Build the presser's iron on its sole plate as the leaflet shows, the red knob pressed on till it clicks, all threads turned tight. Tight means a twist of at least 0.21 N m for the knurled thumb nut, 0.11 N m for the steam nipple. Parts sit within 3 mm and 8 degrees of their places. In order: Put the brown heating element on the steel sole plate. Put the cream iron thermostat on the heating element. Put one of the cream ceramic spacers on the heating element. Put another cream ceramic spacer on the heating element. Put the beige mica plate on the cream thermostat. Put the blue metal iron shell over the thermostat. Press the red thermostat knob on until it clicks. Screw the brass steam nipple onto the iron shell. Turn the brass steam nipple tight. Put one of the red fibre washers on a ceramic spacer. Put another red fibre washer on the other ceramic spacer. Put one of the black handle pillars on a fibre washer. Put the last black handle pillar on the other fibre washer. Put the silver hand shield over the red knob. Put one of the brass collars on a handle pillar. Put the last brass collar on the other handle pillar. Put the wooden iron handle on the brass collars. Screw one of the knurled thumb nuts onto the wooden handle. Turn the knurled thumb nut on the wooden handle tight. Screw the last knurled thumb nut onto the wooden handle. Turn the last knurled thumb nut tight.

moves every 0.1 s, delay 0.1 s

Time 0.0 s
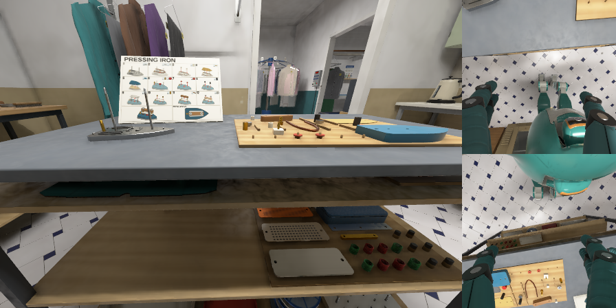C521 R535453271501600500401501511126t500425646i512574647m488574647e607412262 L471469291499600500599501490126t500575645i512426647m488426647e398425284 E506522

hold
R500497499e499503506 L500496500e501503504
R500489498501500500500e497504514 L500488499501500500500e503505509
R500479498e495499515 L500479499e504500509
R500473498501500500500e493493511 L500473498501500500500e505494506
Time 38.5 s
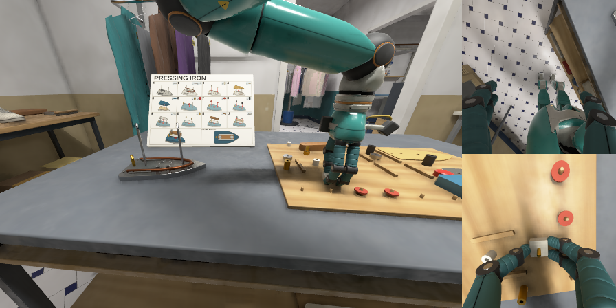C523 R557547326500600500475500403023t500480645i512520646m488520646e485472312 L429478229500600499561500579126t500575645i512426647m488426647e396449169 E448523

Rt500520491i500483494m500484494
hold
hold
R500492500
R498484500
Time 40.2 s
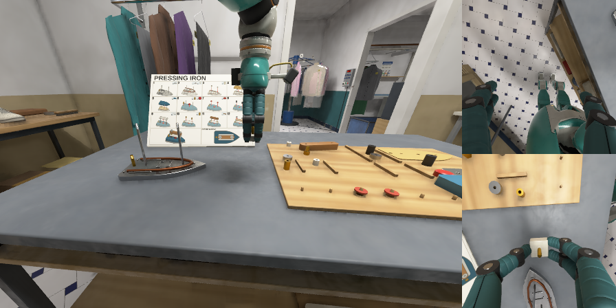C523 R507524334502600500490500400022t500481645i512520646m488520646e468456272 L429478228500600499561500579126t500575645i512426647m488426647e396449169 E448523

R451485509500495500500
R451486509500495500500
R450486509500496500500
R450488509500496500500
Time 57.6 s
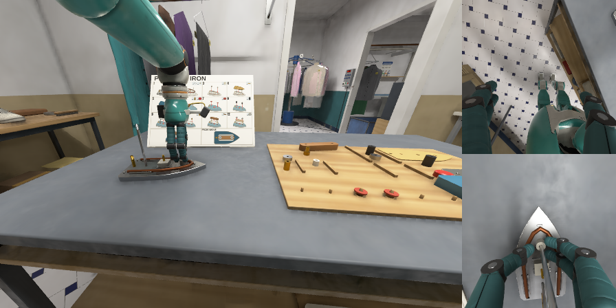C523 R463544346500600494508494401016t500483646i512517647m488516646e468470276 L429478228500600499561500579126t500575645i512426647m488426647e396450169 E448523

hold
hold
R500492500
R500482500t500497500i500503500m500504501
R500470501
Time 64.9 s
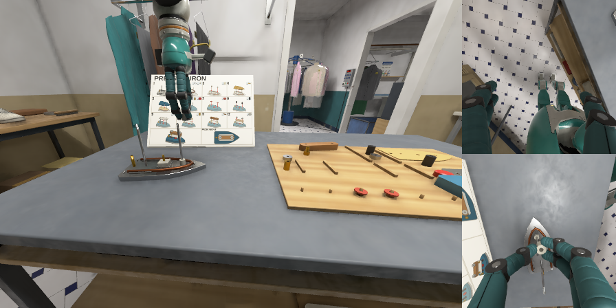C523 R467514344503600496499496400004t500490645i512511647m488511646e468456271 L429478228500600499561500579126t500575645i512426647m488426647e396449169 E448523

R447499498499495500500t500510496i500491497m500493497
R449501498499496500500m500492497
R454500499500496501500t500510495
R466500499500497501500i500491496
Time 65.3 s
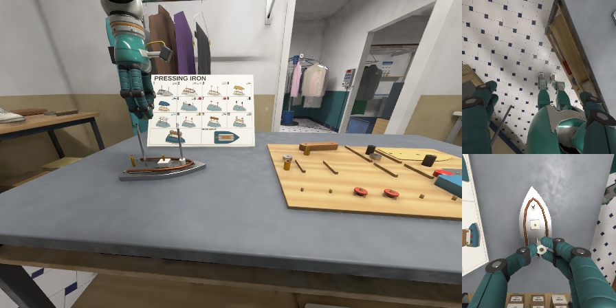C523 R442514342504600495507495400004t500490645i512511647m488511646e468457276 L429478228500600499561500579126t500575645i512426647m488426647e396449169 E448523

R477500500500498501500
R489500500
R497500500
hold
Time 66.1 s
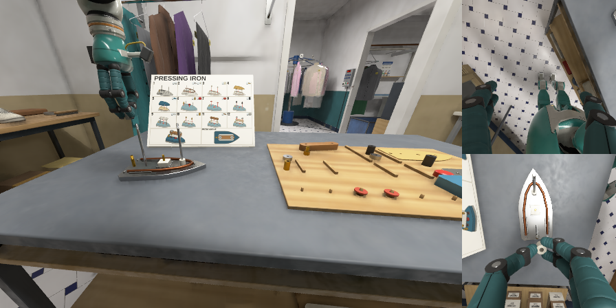C523 R436514342503600495508495401004t500490645i512511647m488511646e469457279 L429478228500600499561500579126t500575645i512426647m488426647e396449169 E448523

R504502502500500501500
R504502502
R504503502500500501500
R504503501
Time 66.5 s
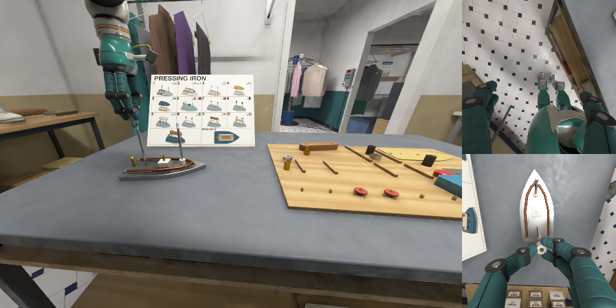C523 R438515343502600495509495401004t500490645i512511647m488511646e469457279 L429478228500600499561500579126t500575645i512426647m488426647e396449169 E448523

R502504500
R501505500
R500506500
R500505500
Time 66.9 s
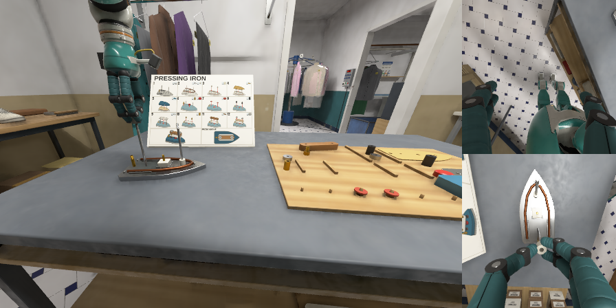C523 R439517343502600495508495400004t500490645i512511647m488511646e469458278 L429478228500600499561500579126t500575645i512426647m488426647e396449169 E448523

R500505500
R500504500
hold
hold
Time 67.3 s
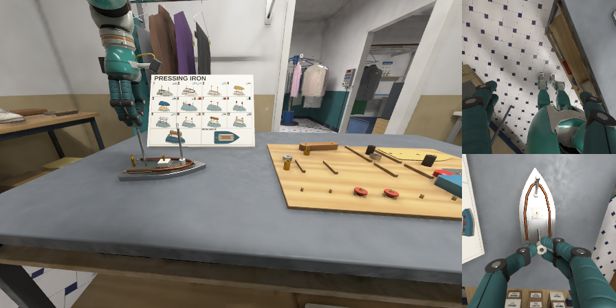C523 R438519343502600495509495400004t500490645i512511647m488511646e469459278 L429478228500600499561500579126t500575645i512426647m488426647e396449169 E448523

hold
R500509500
R500518500
R500528500
R500533501500500501500
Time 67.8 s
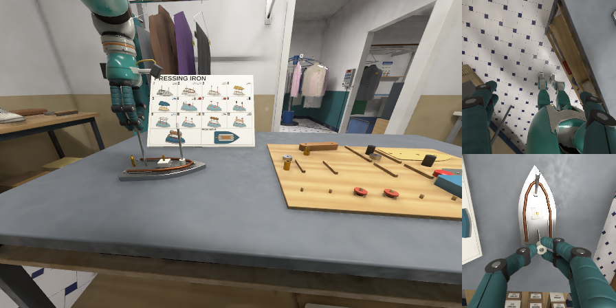C523 R438523343502600495509495401004t500490645i512511647m488511646e468461278 L429478228500600500561500579126t500575645i512426647m488426647e396450169 E448523

R501536500
R500535500
R499529500
R500522499t500507497i500493497m500494497
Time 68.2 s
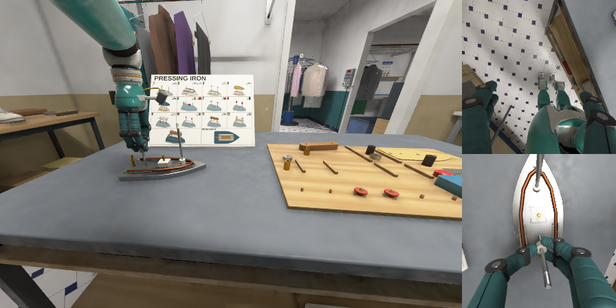C523 R439537344501600495509495401004t500490645i512511647m488511646e468469279 L429478228500600499561500579126t500575645i512426647m488426647e396449169 E448523

R500512499t500502499i500498499m500498499
Rt500499500i500501500m500501500
Rt500498500i500502500m500502500
Rt500497500i500503500m500503500
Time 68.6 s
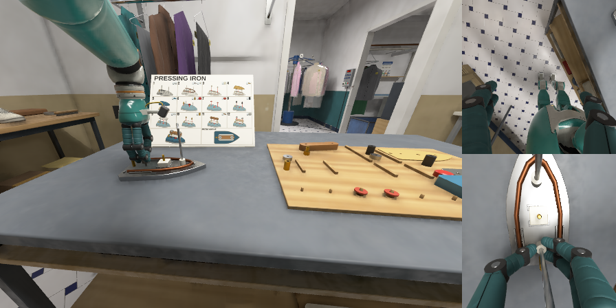C523 R438544343501600495509495401006t500488645i512512647m488512646e468472279 L429478228500600500561500579126t500575645i512426647m488426647e396449169 E448523

Rt500496500i500504500m500504500
Rt500495500i500505500m500505500
Ri500503500m500503500
hold
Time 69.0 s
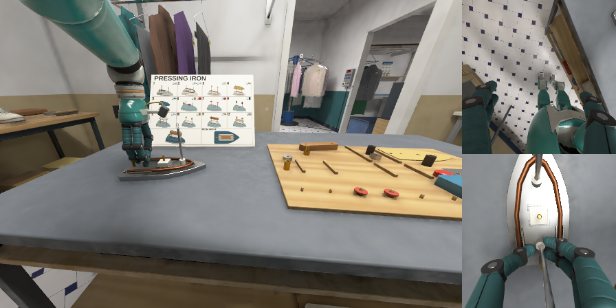C523 R438544343501600495509495401014t500484645i512516647m488516646e468472279 L429478228500600499561500579126t500575645i512426647m488426647e396449169 E448523

hold
hold
hold
R500492500
R500482500t500496500i500504500m500504500
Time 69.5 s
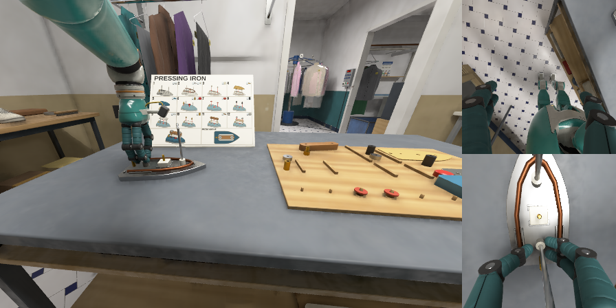C523 R438543343501600495509495401018t500482645i512517647m488517646e468472279 L429478228500600499561500579126t500575645i512426647m488426647e396449169 E448523

R500467501t500487500i500512500m500513500e500480499
R501457500t500480500i500520500m500520500e500475500
R500449500t500475500i500525500m500525500e501473499
R503451500t500476500i500525500m500525500e501475500
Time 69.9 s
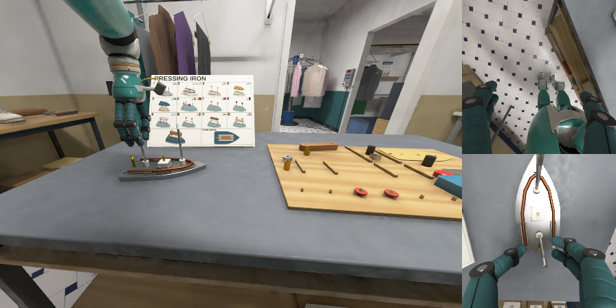C523 R439525343501600495509495400055t500463646i512535647m488535647e468462278 L429478228500600500561500579126t500575645i512426647m488426647e396450169 E448523

R516460502
R532474504
R544489504500501500500i500504499
R551499505500502500500
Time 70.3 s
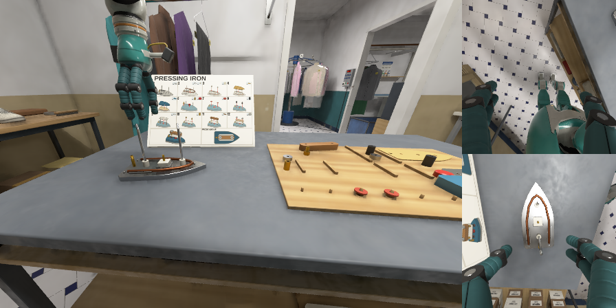C523 R451513345500600495508495400087t500447646i512552647m488552647e469455275 L429478228500600499561500579126t500575645i512426647m488426647e396450169 E448523

R554505505500502499500
R553505506
R553506506500501499500
R554506505501502499500
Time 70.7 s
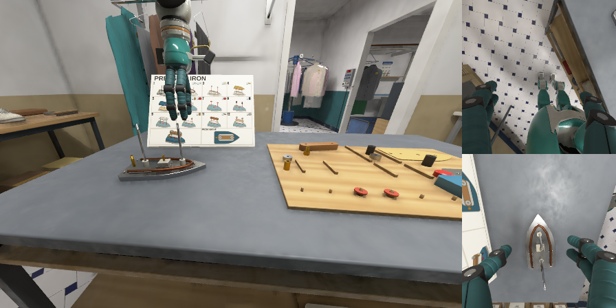C523 R474515347500600495506495400088t500447646i512553646m488552647e469454276 L429478228500600499561500579126t500575645i512426647m488426647e396450169 E448523

R554507505501502499500e503496512
R554507505500502500500
R553507506
R553507506500501499500
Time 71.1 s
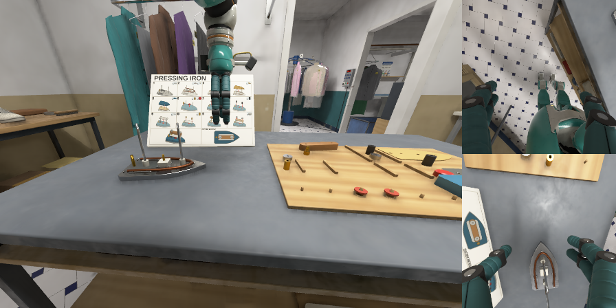C523 R495517349500600496503496400088t500447646i512553646m488552647e470453280 L429478229500600499561500579126t500575645i512426647m488426647e396449169 E448523

R554508506501502499500
R554508505
R553507505500502500500
R553507505
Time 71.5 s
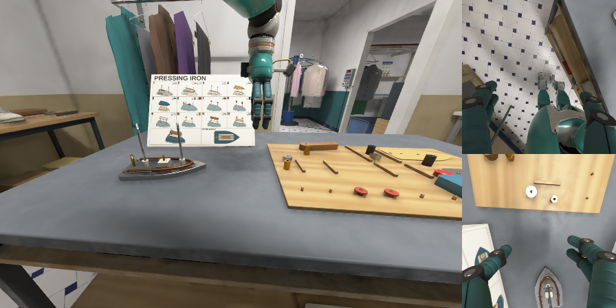C523 R518520352500600497501497400088t500447646i512553646m488552647e474453292 L429478228500600500561500579126t500575645i512426647m488426647e396449169 E448523

R554507506501501499500
R554508506501502499500
R553507505e527500536
R553507505501501500500
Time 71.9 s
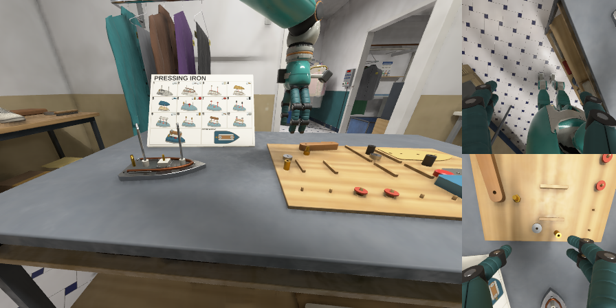C523 R541524354500600497498497400088t500447646i512553646m488552647e482454307 L429478228500600500561500579126t500575645i512426647m488426647e396449169 E448523

R553508505501502500500
R554507506
R554507506
R553507505501502499500
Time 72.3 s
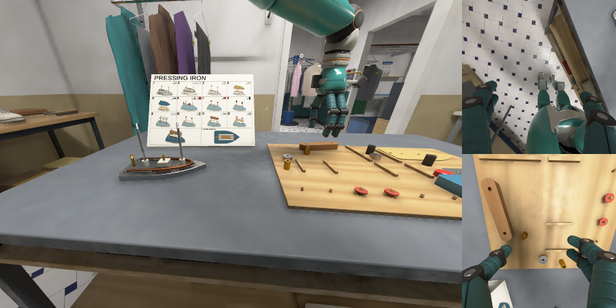C523 R565526357500600498497498400088t500447646i512553646m488552647e497455323 L429478228500600500561500579126t500575645i512426647m488426647e396449169 E448523

R553508505
R554507505501502500500
R554507505
R553507505501501500500
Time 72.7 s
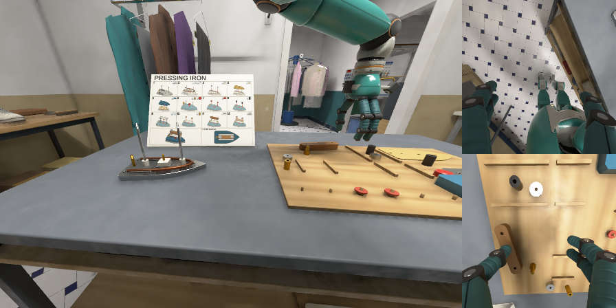C523 R588530359500600498494498400088t500447646i512553646m488552647e516458335 L429478228500600500561500579126t500575645i512426647m488426647e396449169 E448523

R553508505501502500500
R554507505
R554507505501502499500
R553507505
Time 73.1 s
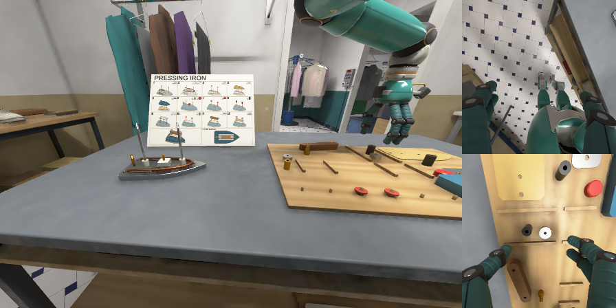C523 R615533362500600499491499400088t500447646i512553646m488552647e544462341 L429478228500600500561500579126t500575645i512426647m488426647e396449169 E448523

R553507505501501499500
R553507505501502500500
R551507505
R546506504
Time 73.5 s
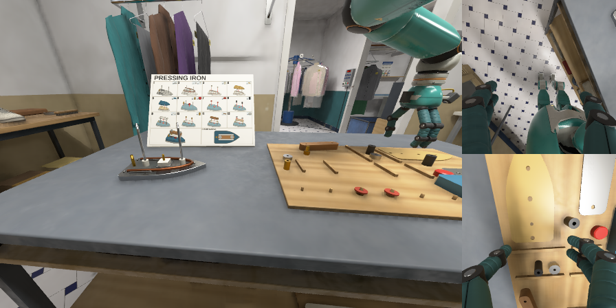C523 R635536364499600499489499401088t500447646i512553646m488552647e563464340 L429478228500600500561500579126t500575645i512426647m488426647e396449169 E448523

R535504504501501499500
R523502503e523511491
R511501502e510511496
hold
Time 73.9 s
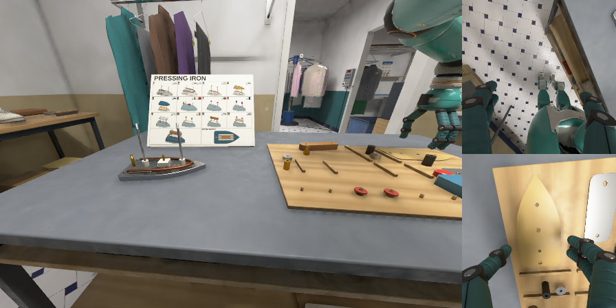C523 R648538365500600500488500401088t500447646i512553646m488552647e580467335 L429478228500600500561500579126t500575645i512426647m488426647e396449169 E448523

hold
hold
R499506500e498507501
R498512500e496516502
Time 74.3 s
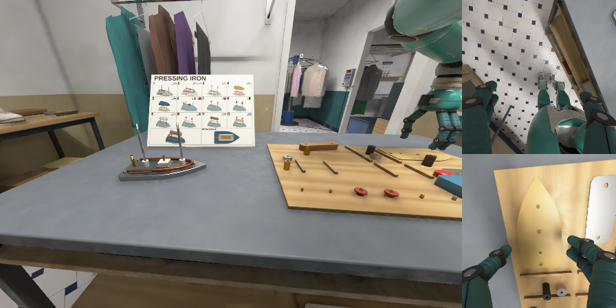C523 R648539366500600500488500401088t500447646i512553646m488552647e581470335 L429478228500600500561500579126t500575645i512426647m488426647e396449169 E448523

R497517500e496521502
R498519499e497523501
R499517499e500521500
R500514500e500517499
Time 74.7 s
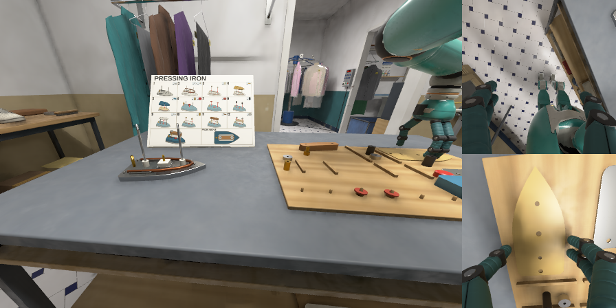C523 R648546365500600500488500401088t500447646i512553646m488552647e580477335 L429478228500600500561500579126t500575645i512426647m488426647e396449169 E448523

R499508500500500500500e502509500
Re499503500
hold
hold
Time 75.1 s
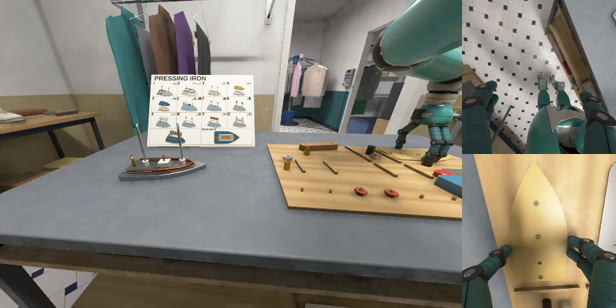C523 R648548365500600500488500401089t500446646i512553646m488552646e580482335 L429478228500600500561500579126t500575645i512426647m488426647e396449169 E448523

Rt500503500i500491500m500492500
Ri500487500m500488500
Rt500502500i500487500m500488500
R500502501t500507500i500498500m500498500
Rt500510500i500497500m500497500
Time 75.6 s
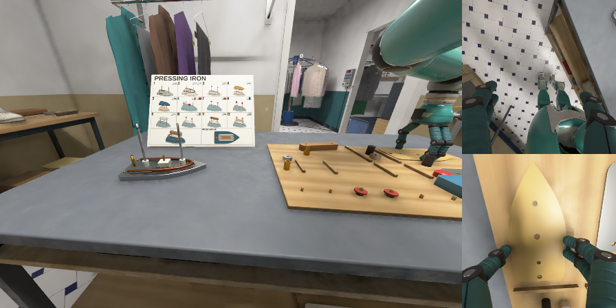C523 R650546368500600499487499401080t500447645i512544646m488545646e582480339 L430477233500600500561500579126t500575645i512426647m488426647e398448174 E448523

Rt500511500i500497500m500497500
R500502501t500510500i500495501m500495501
Rt500508500i500494501
R499501501t500506500m500494500e499504500
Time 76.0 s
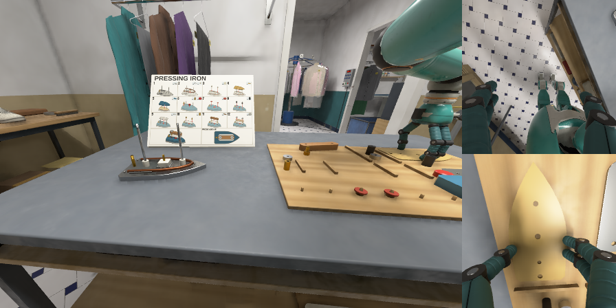C523 R648547365500600499488499401072t500456646i512545647m488545647e580481335 L429478228500600500561500579126t500575645i512426647m488426647e396449169 E448523

Rt500507500i500493500m500493500
Rt500508499i500492499
R500502501t500509499m500492499
Rt500510499i500491499
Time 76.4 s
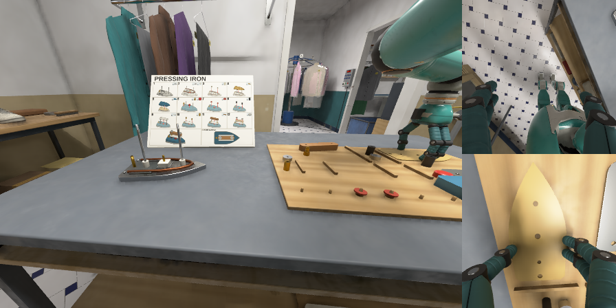C523 R648548365500600499488499401072t500456646i512545647m488545647e580483335 L429479228500600500561500579126t500575645i512426647m488426647e396450169 E448523

Rt500511499i500490500m500491500
R500497501t500512499m500490500
R500490501t500513499i500488500m500489500e499501501
R493481499e491500505
R481476497t500515498i500487499m500488499
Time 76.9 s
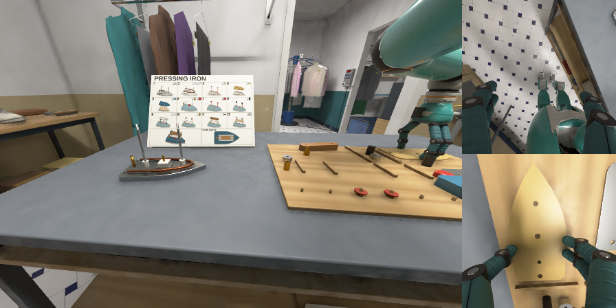C523 R647546366500600500488500401071t500456646i512545647m488545647e579483335 L429478229500600499561500579126t500575645i512426647m488426647e396450169 E448523

R467477496500499500500
R456484495t500517498i500486499m500486499
R449490495499498500500e445494511
R447491495t500519497i500484498m500485498e445495507
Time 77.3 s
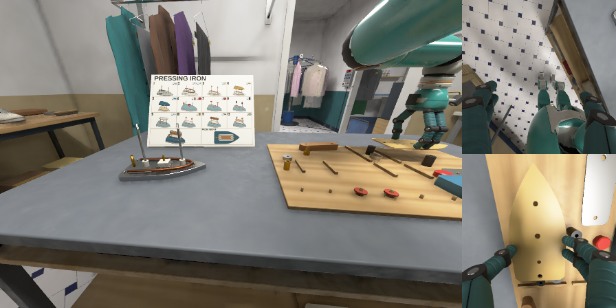C523 R634537364500600500489500401071t500456646i512544647m488544647e563480340 L429478228500600499561500579126t500575645i512426647m488426647e396449169 E448523

R447491495500498501500
R447492494t500521497i500483498m500484498
R447492494499499501500
R448492494499498500500t500523496i500482498m500482498
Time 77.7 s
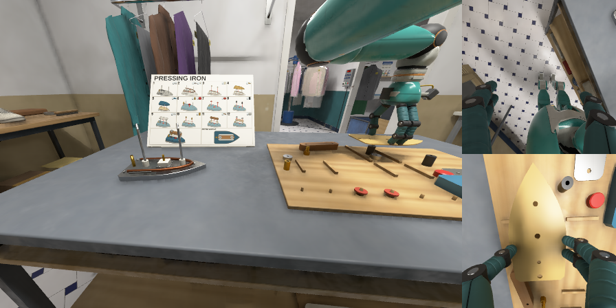C523 R608533361500600501492501400071t500456646i512544647m488544647e534478340 L429478228500600499561500579126t500575645i512426647m488426647e396449169 E448523

R448492495
R447492495499499501500
R447492494499499501500
R448492494499498500500
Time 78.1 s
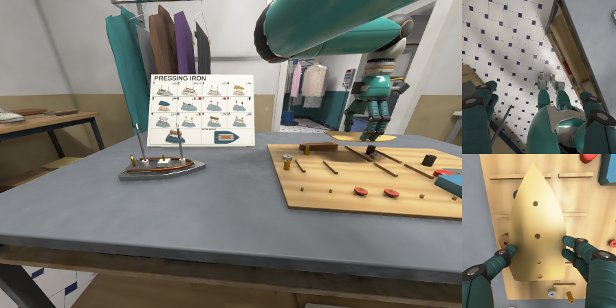C523 R586529359500600500494500400071t500456646i512544647m488544647e512477333 L429478228500600499561500579126t500575645i512426647m488426647e396449169 E448523

R448492495
R448492495500498500500
R448492494
R448492494499499501500
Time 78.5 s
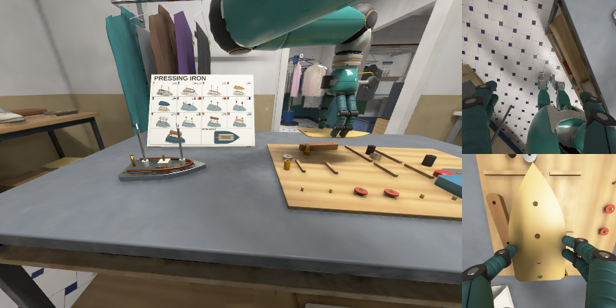C523 R563526356501600500497500400071t500456646i512544647m488544647e494475321 L429478228500600499561500579126t500575645i512426647m488426647e396449169 E448523

R448492495499499501500
R448491495500498500500
R447491494500498500500
R447491494
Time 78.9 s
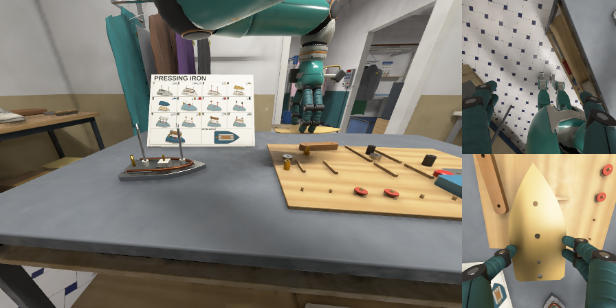C523 R543523354500600500499500400071t500456646i512544647m488544647e483473310 L429478229500600499561500579126t500575645i512426647m488426647e396449169 E448523

R448492495499499501500
R448492495500498501500
R448492495500498500500
R447491494
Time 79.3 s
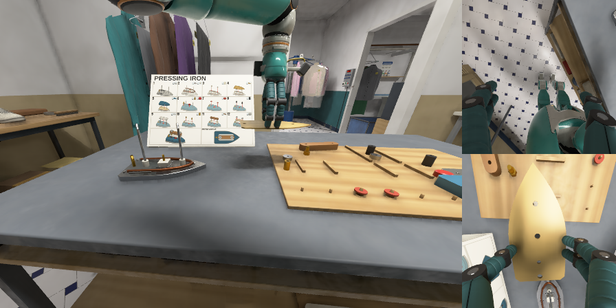C523 R517519351500600500501500400071t500456646i512544647m488544647e472471290 L429478229500600499561500579126t500575645i512426647m488426647e396449169 E448523

R447492494500498500500e490491470
R448492495e492490473
R448493495500498501500
R447495494e495491479
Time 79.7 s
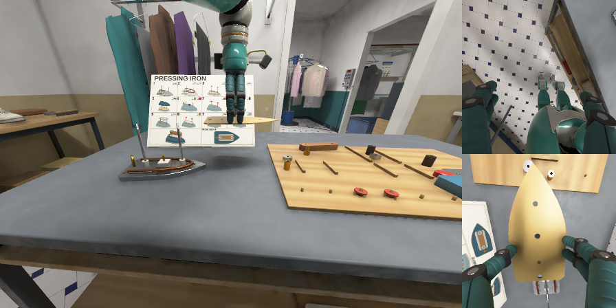C523 R494515348500600500503500400071t500456646i512544647m488544647e468469278 L429478228500600499561500579126t500575645i512426647m488426647e396450169 E448523

R447496494500499500500e496486481
R447498494500498500500e498491485
R447499495e498498490
R448499495500498501500e499499494
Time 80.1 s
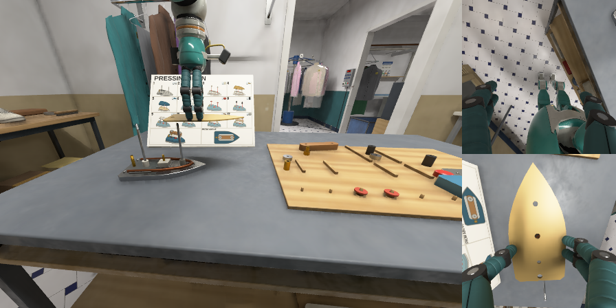C523 R471514346500600499506499400071t500456646i512544647m488544647e467465272 L429478228500600500561500579126t500575645i512426647m488426647e396449169 E448523

R451501495e499500497
R457499495e500498500
R468503496500499501500
R479505498
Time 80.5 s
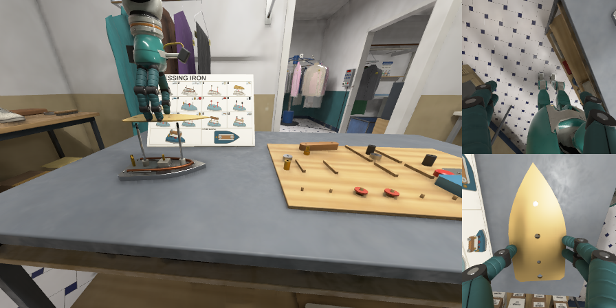C523 R453514344500600499507499400071t500456646i512544647m488544647e467465271 L429478228500600499561500579126t500575645i512426647m488426647e396449169 E448523

R489506499
R496503500
hold
hold
